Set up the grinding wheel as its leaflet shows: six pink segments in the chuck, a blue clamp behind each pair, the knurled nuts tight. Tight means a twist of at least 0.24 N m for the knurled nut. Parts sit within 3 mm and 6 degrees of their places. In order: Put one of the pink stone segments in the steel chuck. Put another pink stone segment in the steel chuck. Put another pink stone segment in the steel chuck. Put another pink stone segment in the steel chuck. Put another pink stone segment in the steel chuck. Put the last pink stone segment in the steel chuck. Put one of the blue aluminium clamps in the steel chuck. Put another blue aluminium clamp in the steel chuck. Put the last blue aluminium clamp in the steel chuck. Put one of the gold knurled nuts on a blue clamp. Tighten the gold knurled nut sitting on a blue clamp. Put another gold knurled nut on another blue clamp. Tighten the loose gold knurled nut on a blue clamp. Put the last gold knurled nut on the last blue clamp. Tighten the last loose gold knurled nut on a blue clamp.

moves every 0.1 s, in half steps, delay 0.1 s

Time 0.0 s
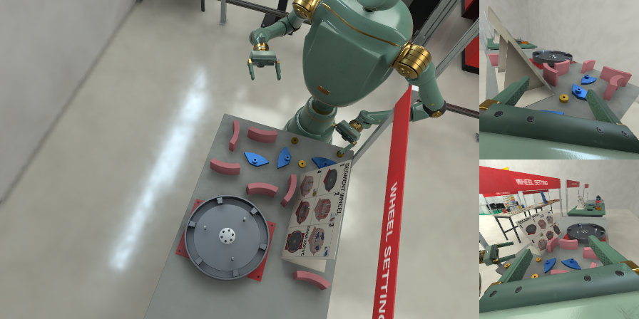C563 R546782489514514402402486484110e586794594 L626827435420512442443514581110e733786464

hold
B500499500
B501496501
B501492501
B502487501
B502483502
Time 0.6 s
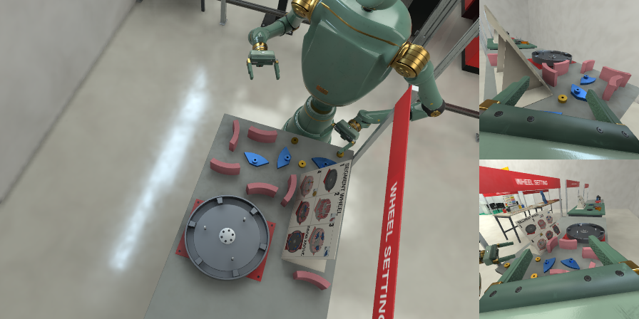C563 R544782490514515402402486484110e584794595 L624827436420512442443514581110e732786465

B503479503
B504475503
B504471504
B504468504
B505464504
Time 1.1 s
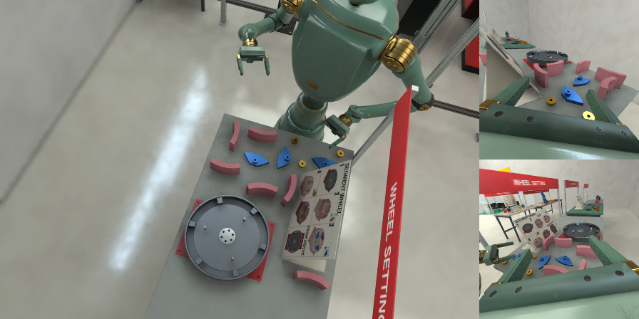C563 R532782496515514402402486483110e572794601 L613827443420512441442514580110e722786472

B506461505
B506458506
B506455506
B506453506
B507450506
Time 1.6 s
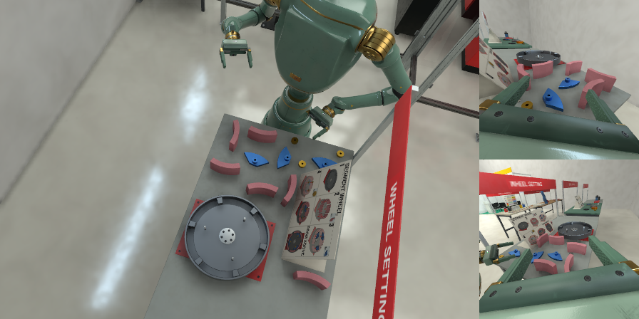C563 R513782506517514403403486481110e551794611 L594827455422512439441514579110e703786485

B508449506
B508447507
B507446507
B507445507
B508444507
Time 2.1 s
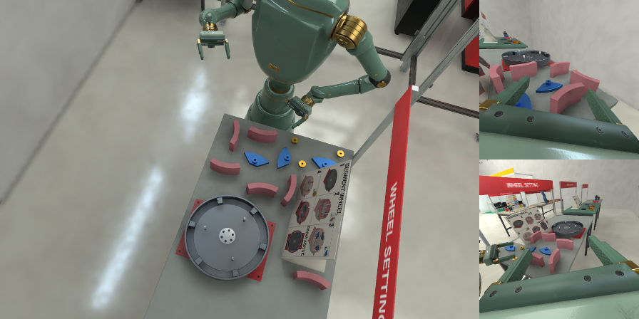C563 R488782517520514403403486479110e524794623 L570827468423512437439514578110e679786502

B508443507
B508443507
B508443507
B508445507
B508445507
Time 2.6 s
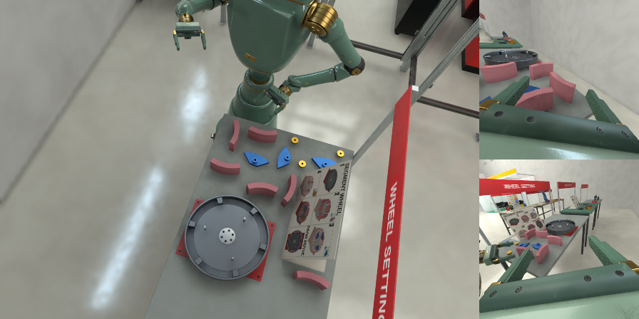C563 R460782529522514404404486476110e494794636 L544827483425512435436514576110e652786519

B508447507
B508448507
B507450506
B506453506
B507454506
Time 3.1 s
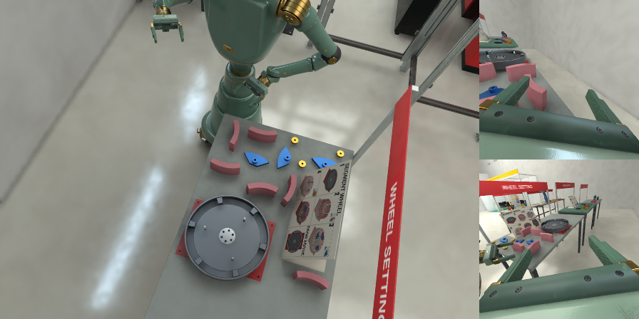C563 R434782539525514404405486473110e465794647 L520827495427512433435514574110e626786534

B506457505
B505460505
B505463505
B505466504
B504471503
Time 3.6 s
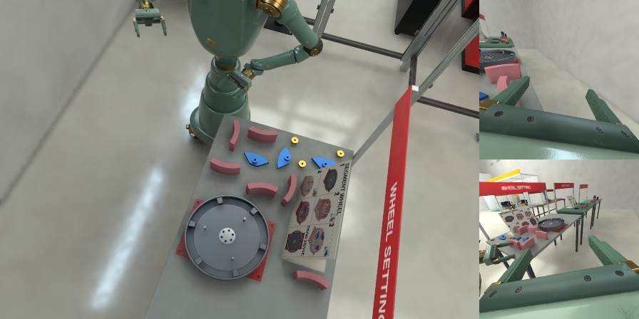C563 R415782547527514405405486471110e442794655 L501827504428512432433514573110e605786546

B504474503
B503478503
B502482503
B502487502
B502491501
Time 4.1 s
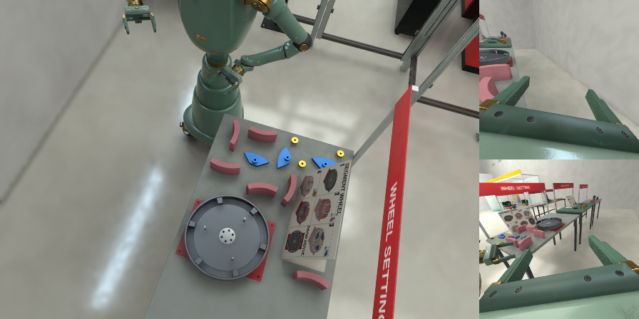C563 R403782551528514405405486470110e429794660 L490827509429512431432514572110e593786552

B501495500
hold
B501499501
B503499502
B505499503
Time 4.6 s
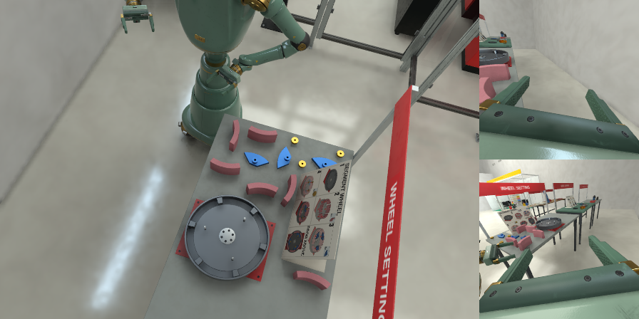C563 R402782551528514405406486470110e426794661 L489827509429512431432514572110e591786553

B507498504
B509497505
B510497505
B512496506
B514495508
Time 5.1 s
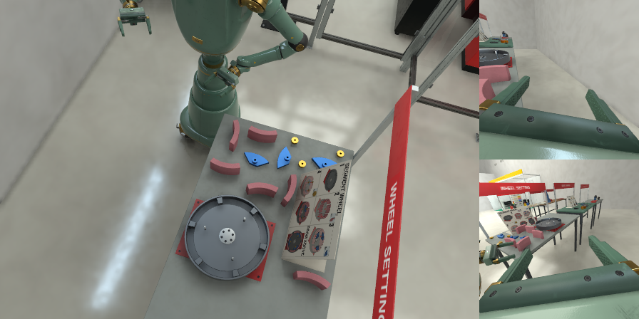C563 R399782546529514406406486469110e422794657 L486827506430512429431514571110e588786552

B515495509
B517494509
B518494510
B520494511
B522493512
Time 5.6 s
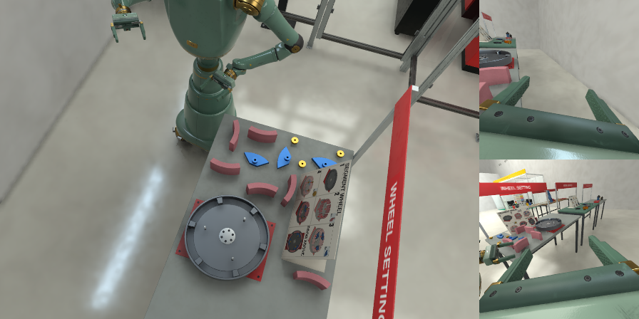C563 R393782536533514407407486465110e412794648 L482827499433512427428514568110e582786549

B524492513
B525491514
B526491514
B527491515
B529491516
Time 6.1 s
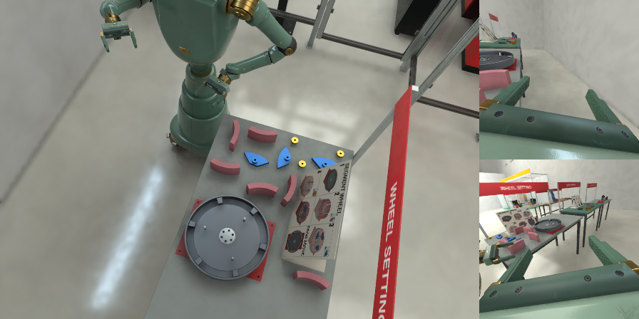C563 R385782522538514409409486460110e399794635 L476827490437512423425514564110e574786545

B531490517
B532489518
B533489518
B534489518
B535489519
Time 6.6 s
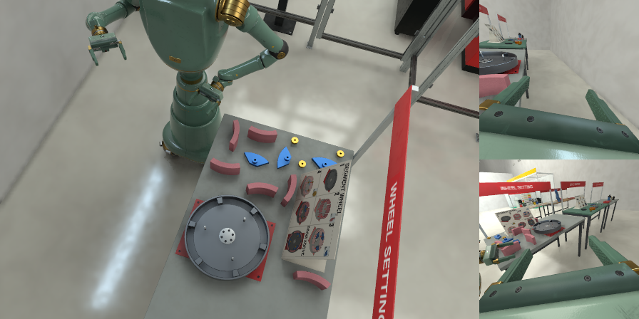C563 R377782502544514411412486454110e383794617 L469827476442512419421514559110e564786538

B536488520
B538488521
B538488521
B539487522
B539487521
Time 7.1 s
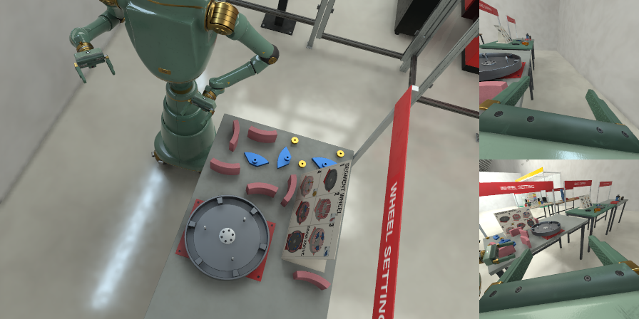C563 R369782479551514415416486447110e366794593 L463827460449512415416514553110e552786529

B541487522
B541487523
B541487522
B543486523
B543486524
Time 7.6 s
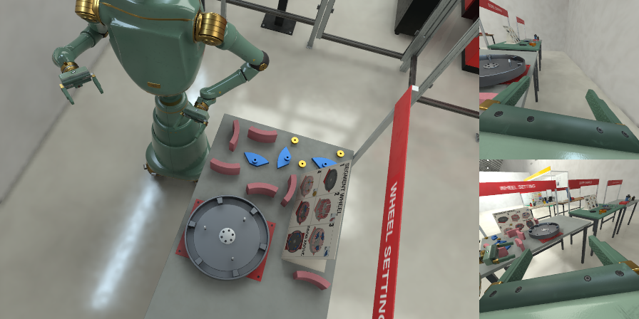C563 R362782453558514420421486440110e349794567 L457827442456512411412514545110e540786519

B542487523
B543486523
B544486524
B543486524
B544486524
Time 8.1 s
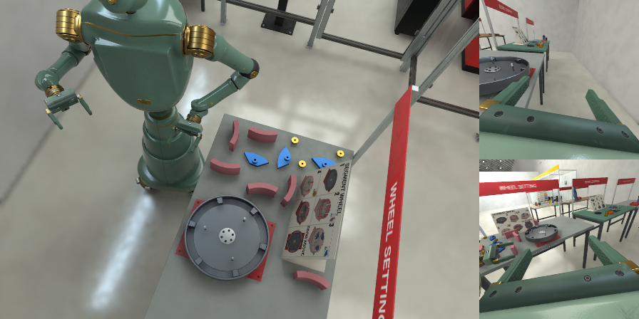C563 R357782424565514425427486433110e334794537 L453827423465512407408514537110e528786507

B544486524
B544486524
B543486524
B543486524
B543487523
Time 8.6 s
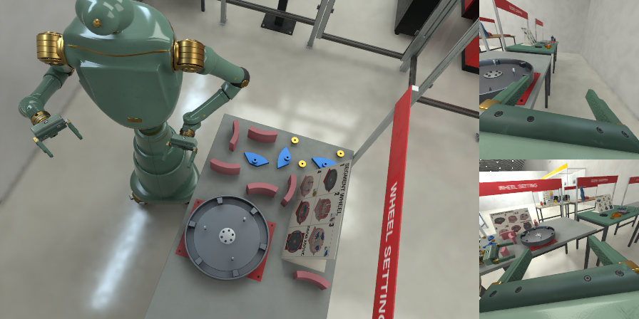C563 R354782395572514432433486427110e321794505 L450827403474512404405514528110e517786493

B543487523
B542486523
B541486523
B541487523
B541487522
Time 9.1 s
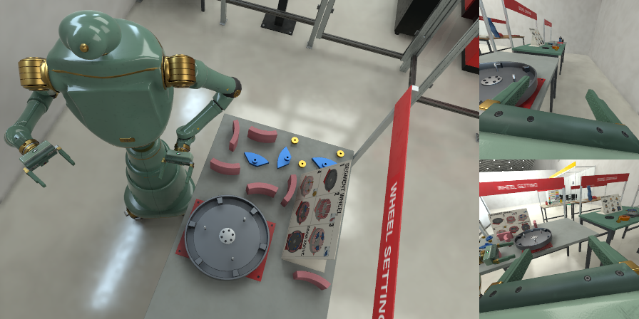C563 R355782367578514439440486421110e312794473 L449827383482512402403514519110e508786479

B539487521
B539488521
B539488521
B537488521
B536488520
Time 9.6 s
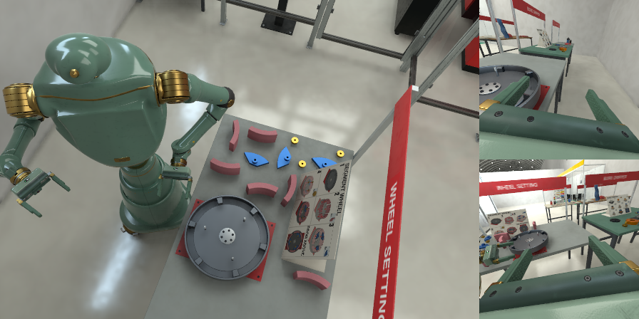C563 R357782341582514445447486416110e306794443 L450827365490512401402514511110e501786465

B535488519
B534489519
B533490518
B531490517
B530490516
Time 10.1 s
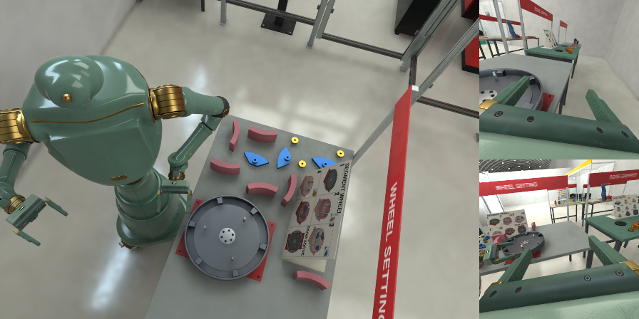C563 R361782318586514451453486413110e302794416 L453827349498512401401514504110e495786453

B529490516
B528491516
B527491515
B525492513
B523492513
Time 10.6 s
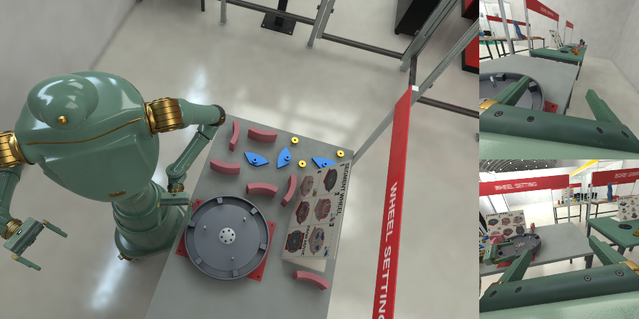C563 R366782300589514457459486410110e301794393 L455827336504512401401514498110e491786442

B522493512
B521493511
B519493510
B517494509
B515495509
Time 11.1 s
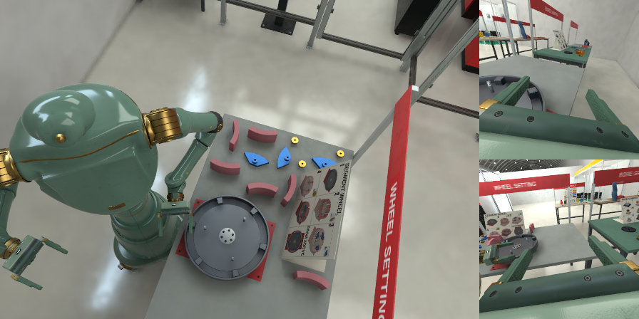C563 R370782286591514461462486408110e301794377 L457827327508512401401514494110e489786434

B514496508
B512496506
B510496506
B509497505
B507498504
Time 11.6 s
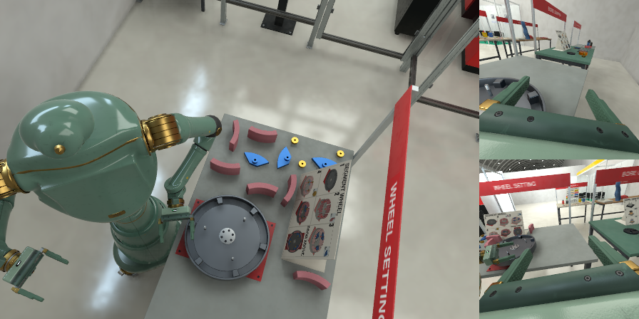C563 R373782279592514463465486407110e301794366 L459827321511512401401514491110e488786429

B505499503
B503499502
hold
hold
hold
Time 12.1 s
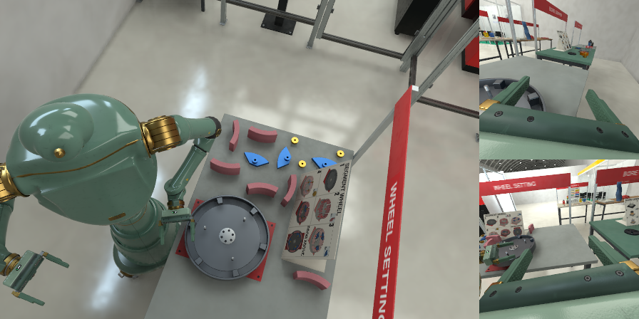C563 R373782277592514464466486407110e302794363 L459827320511512401402514490110e487786428

hold
hold
hold
hold
L500498500
L502494496497502496500
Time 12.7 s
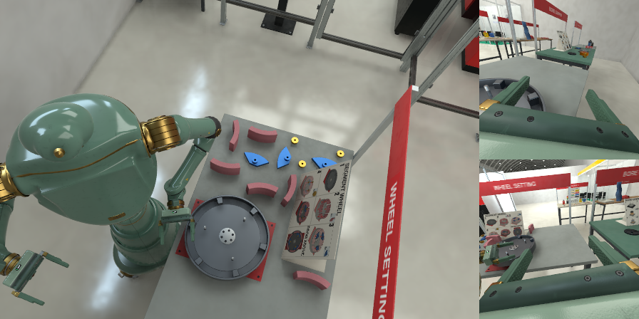C563 R373782277592514464466486407110e301794363 L459827320511512401402514490110e487786428

L502488492494504490500
L503482486490506485500
L502474483486508479500e520502479
L501466480480512473500e528500474
L502460476476514469500e529498472
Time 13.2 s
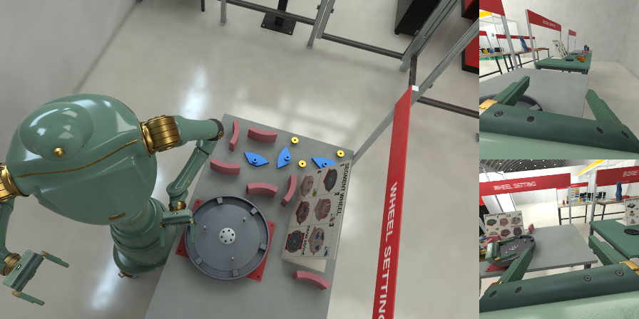C563 R373782277592514464466486407110e302794363 L460822317507502400404527494110e490786425

L499454477474516463500e531496467
L495450479470518459500e535494464
L492446482465522454500e539490462
L484446487463526451500e542486459
L480450494460530447500e544482456
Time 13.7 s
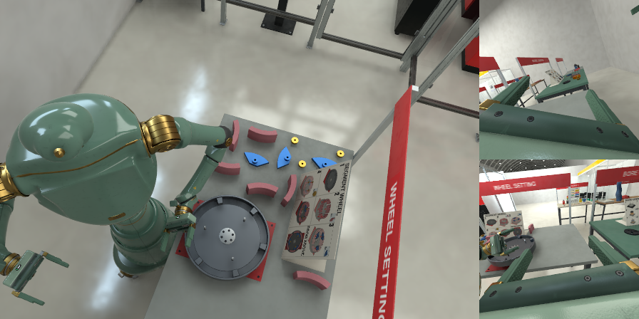C563 R373782277592514464466486407110e302794363 L459809311484475405421561497110e499785416

L480456503458532443500e545476454
L479466514457536441500e546470457
L479480523458538439500e546466457
L486496531459542437500
L498514538462544435500
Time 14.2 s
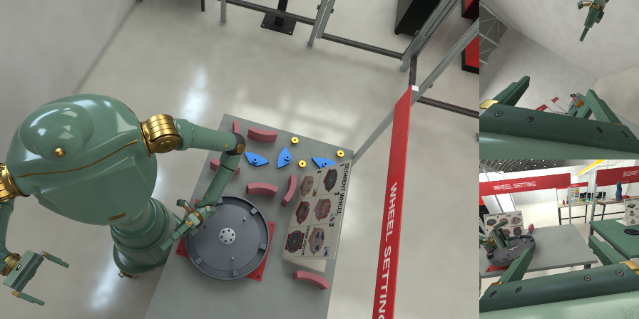C563 R374782277592514464466486407110e301794363 L453800314437463431462591485110e511777404

L514532546467546430500
L533546549472546429500
L557556551478546427500e536440476
L582564551483544425500e533436481
L607566550489542424500e526438489
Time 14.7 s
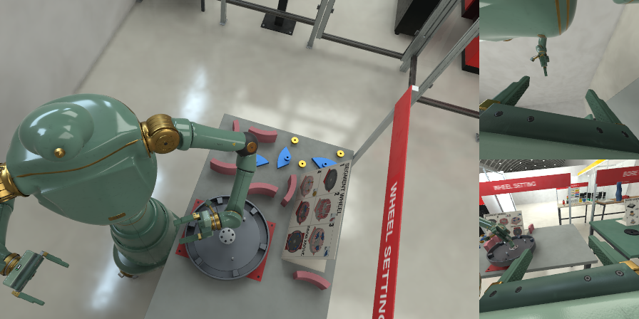C563 R373782277592514464466486407110e301794363 L463811327404506473516592464110e522763397

L628560553495538425500e521442500
L651552553502534424500e517442507
L663540556507528427500e513446509
L672524556511522429500e510452512
L676506558514518431500e505454521
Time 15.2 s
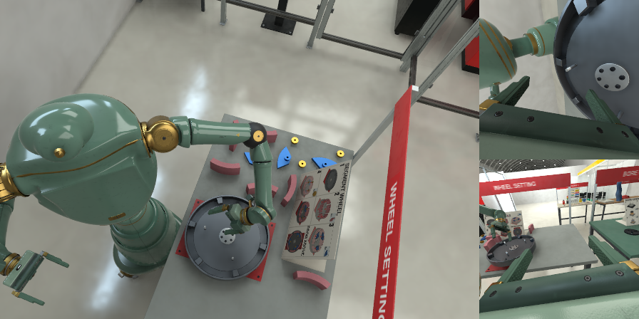C563 R374782277592514464466486407110e302794363 L503825342427568502559565452110e527747397

L674492564517512434500e503460520
L666478566519506440500e501462523
L657468571521502443500
L639460570521500448500
L626454570518496453500
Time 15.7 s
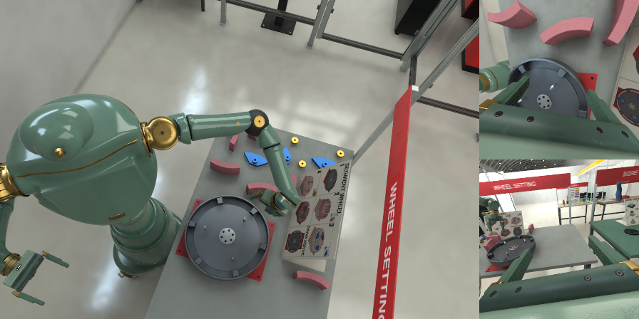C563 R374782277592514464466486407110e302794363 L548820360476595520584531455110e528736403

L605456567517494459500
L590456564517494464500
L575458558516494470500
L558464549513494475500
L543472539510494481500
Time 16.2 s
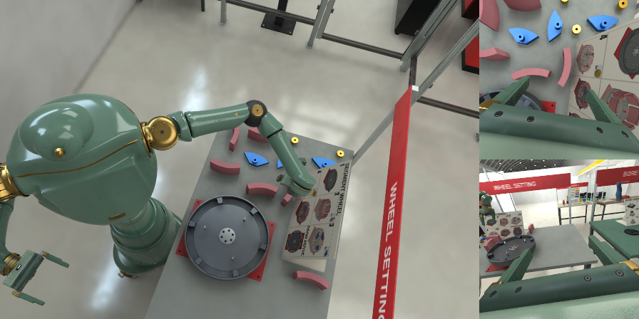C563 R374782277592514464466486407110e301794363 L574808378506594535593507463110e526732410

L531478530508496486500
L519486519505498491500
L509492509503498495500
L503498504
hold
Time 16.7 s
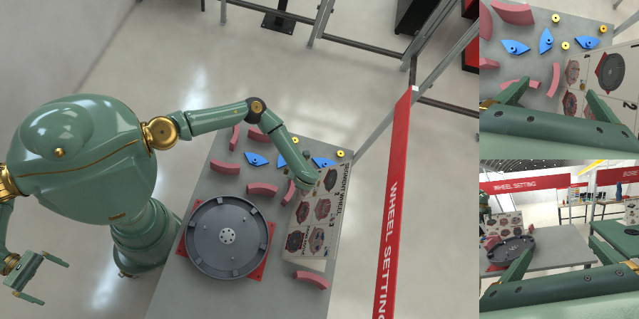C563 R374782277592514464466486407110e301794363 L580804384514591539594500466110e526731412

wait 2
R500502500 L498502499
R500512500e483502498 L498512499e501510498
R500526500e472508494 L500524500e501522498
R498538499e473518495 L500536500e502532496
R500546500e479522498 L500548500e503538495
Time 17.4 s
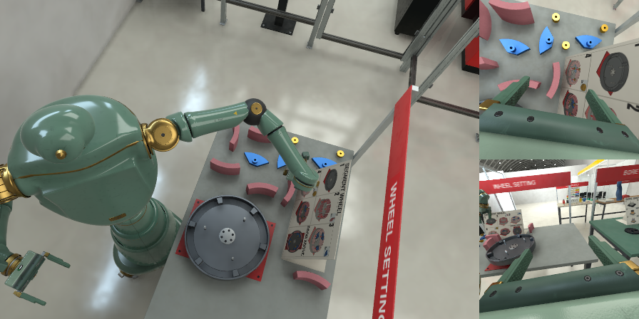C563 R374785277592515464466486407110e298795362 L580807384514591540594500466110e526733412

R500546500e483526498 L500548500e503538495
R500544500e486528497 L500544500500500500500e502536496
R500540500e490530497 L500540500e502534496
R500538500e492530498 L498536499e502532496
R500540500e492528498 L497540501e502534496
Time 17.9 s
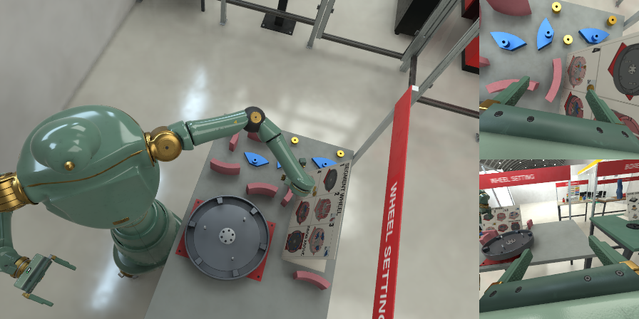C563 R374798277592514464466486407110e294803362 L580820384514591540594500466110e526743410

R500540500e492528498 L500542500e502534496
R500536500e492528498 L502536501500500500500e502530496
R497538501e492528498 L499536502e503528495
R497540501e492528498 L500538500e501528494
R500536500e492528498 L498536499e501526494
